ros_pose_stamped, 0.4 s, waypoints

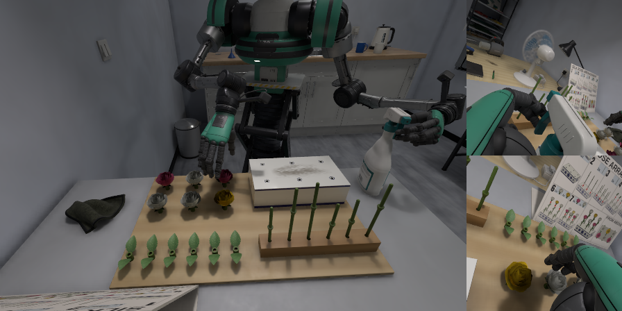R 550 18 922, 0 0 -100, 100 0 0, 96, tips 15 -12 123, 21 106 124, 4 106 125, -13 107 122, -28 104 102. L 339 442 994, 26 -91 -33, -96 -22 -17, 57, tips 15 -10 124, 24 -83 125, 6 -80 125, -10 -40 61, -21 -39 55. Base. Camera 1004 245 1272, -77 -34 -54, -38 92 -3
right_pose: {position: {x: 0.5495, y: 0.0180, z: 0.9219}, orientation: {x: -0.707, y: -0.707, z: 0.001, w: 0.000}}
right_gripper: {position: 0.0960}
right_thumb: {thumb_x: 0.0149, thumb_y: -0.0120, thumb_z: 0.1231}
right_index: {index_x: 0.0211, index_y: 0.1056, index_z: 0.1242}
right_middle: {middle_x: 0.0039, middle_y: 0.1063, middle_z: 0.1253}
right_ring: {ring_x: -0.0126, ring_y: 0.1067, ring_z: 0.1216}
right_little: {little_x: -0.0282, little_y: 0.1043, little_z: 0.1022}
left_pose: {position: {x: 0.3388, y: 0.4422, z: 0.9938}, orientation: {x: 0.607, y: -0.546, z: 0.492, w: 0.304}}
left_gripper: {position: 0.0570}
left_thumb: {thumb_x: 0.0150, thumb_y: -0.0095, thumb_z: 0.1243}
left_index: {index_x: 0.0239, index_y: -0.0829, index_z: 0.1254}
left_middle: {middle_x: 0.0065, middle_y: -0.0801, middle_z: 0.1249}
left_ring: {ring_x: -0.0098, ring_y: -0.0401, ring_z: 0.0611}
left_little: {little_x: -0.0206, little_y: -0.0391, little_z: 0.0551}
base: {forward: 0.0000, left: 0.0000, turn_left: 0.000}

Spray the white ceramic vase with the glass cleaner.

right_pose: {position: {x: 0.5494, y: 0.0181, z: 0.9220}, orientation: {x: -0.707, y: -0.707, z: 0.000, w: 0.000}}
left_pose: {position: {x: 0.3385, y: 0.4425, z: 0.9942}, orientation: {x: 0.606, y: -0.546, z: 0.492, w: 0.304}}
left_gripper: {position: 0.0420}
left_thumb: {thumb_x: 0.0160, thumb_y: -0.0187, thumb_z: 0.1243}
left_index: {index_x: 0.0236, index_y: -0.0756, index_z: 0.1252}
left_middle: {middle_x: 0.0066, middle_y: -0.0768, middle_z: 0.1249}
left_ring: {ring_x: -0.0097, ring_y: -0.0410, ring_z: 0.0566}
left_little: {little_x: -0.0207, little_y: -0.0401, little_z: 0.0521}
